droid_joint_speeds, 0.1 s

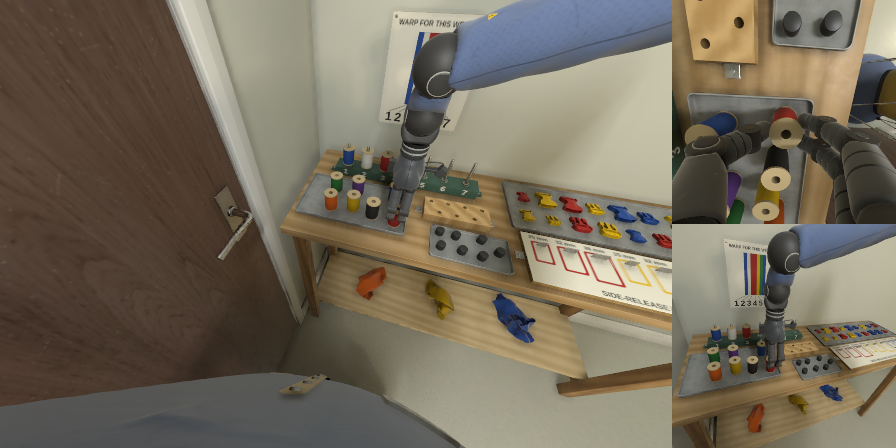R joints 121 21 -117 119 -63 18 7, 629 -18 65, -1 1 -100, -100 2 1, 31, tips 0 -27 176, 15 27 178, -15 26 178. Torso joints 588. Base. Camera 131 18 540, 63 18 -76, 28 -96 0

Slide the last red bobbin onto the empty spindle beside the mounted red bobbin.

[0.18, 0.02, 0.09, -0.08, -0.09, 0.25, -0.07, 0.90, 0.000, 0.000, 0.000, 0.000, -0.010, 0.000, 0.000, -0.010, 0.000, -0.005, 0.000, 0.000, 0.00]
